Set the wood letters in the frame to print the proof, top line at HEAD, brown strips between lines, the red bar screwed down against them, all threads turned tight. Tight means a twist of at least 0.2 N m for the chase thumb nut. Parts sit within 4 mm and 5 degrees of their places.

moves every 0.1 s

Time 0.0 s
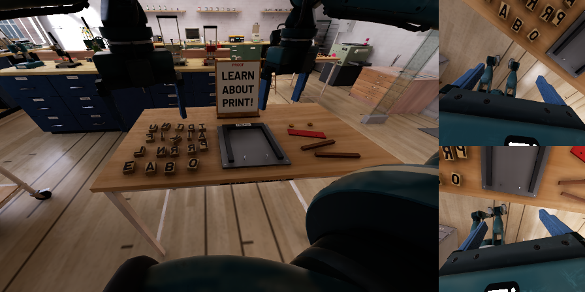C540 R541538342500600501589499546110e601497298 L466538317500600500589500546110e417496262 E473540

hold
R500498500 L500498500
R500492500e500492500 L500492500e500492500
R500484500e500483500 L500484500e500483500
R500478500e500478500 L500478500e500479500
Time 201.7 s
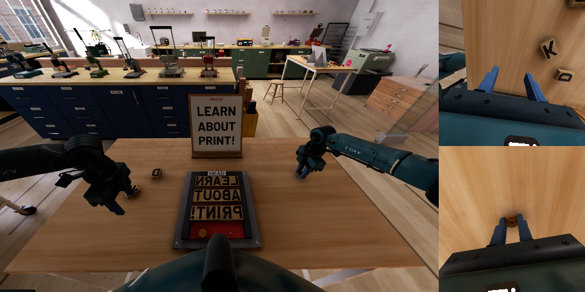C540 R592626353499600501513501401023e614555283 L427606306500600500498500600055e372534259 E500540

R493472494500493500500e507485497
R482473487500483500500
R470480478500471500500
R460488470500462500500
R454494465500456500500
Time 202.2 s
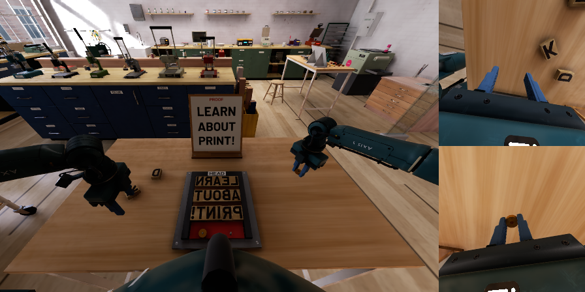C540 R579614344500600501553501415023e618549280 L427606306500600500498500600055e372534259 E500540

R451498464499453500500
R450500463499453500500
R450501463499453500500
R451500463500453500500
R451500464500453500500e484501517
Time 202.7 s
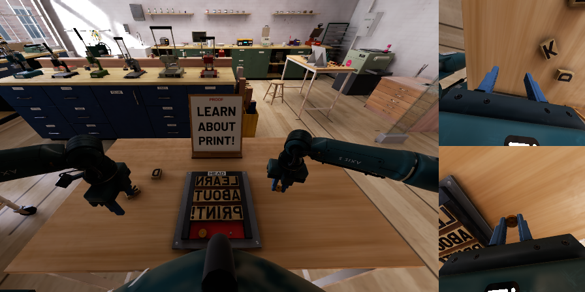C540 R552614323500600502599500490023e615551283 L427606306500600500498500600055e372534259 E500540

R451500464499453500500e479501521
R451500464499453500500e474504523
R451500464500453500500e468504525
R452500464500454501500
R454502465499456501500
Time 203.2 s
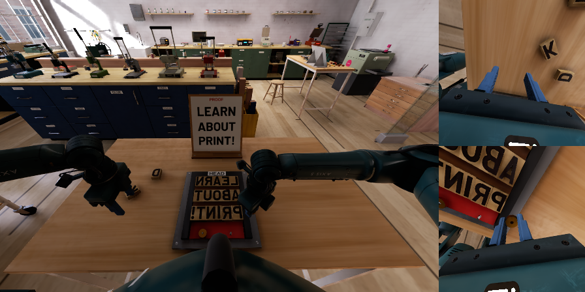C540 R525614303500600502569499572023e599552296 L427606306500600500498500600055e372534259 E500540

R460505470499462500500
R469508477500470500500
R481510485500481500500
R491510493500491500500
R496506498500497501500
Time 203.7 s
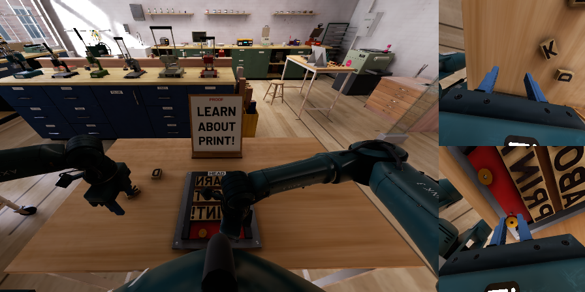C540 R510618292500600501527499596023e584556303 L427606306500600500498500600055e372534259 E500540

hold
hold
hold
R501504500
R501507500
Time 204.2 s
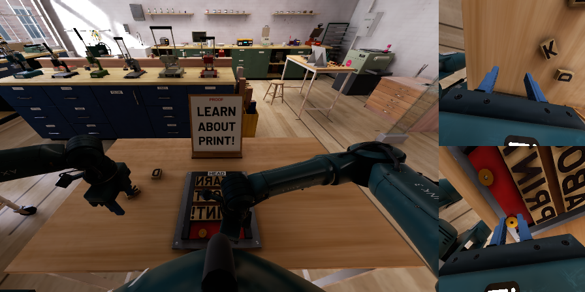C540 R510620292500600501527499596023e584556302 L427606306500600500498500600055e372534259 E500540

R501507500
R500505500
R500504500
R500505500
R500506500
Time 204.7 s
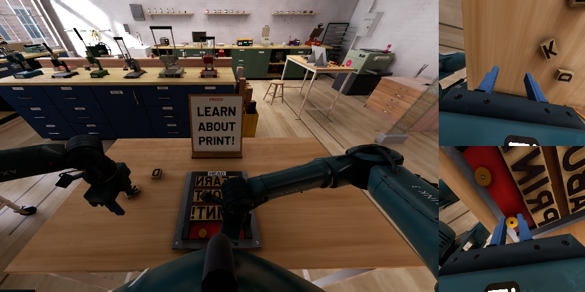C540 R510623292499600501527499596023e584558302 L427606306500600500498500600055e372534259 E500540

R500507500500503500500
R500505500500522500500
R501505500500543500500
R501505500500554500500
R501505500499558500500
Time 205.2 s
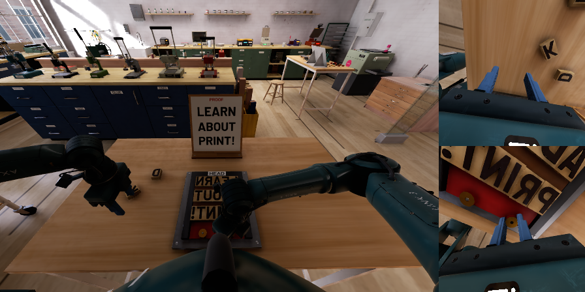C540 R510624292500600501580499561023e585562301 L427606306500600500498500600055e372534259 E500540

R500505500499559500500
R500505500500560500500
R500504500500560500500
R500504500500559500500
R500504500500559500500
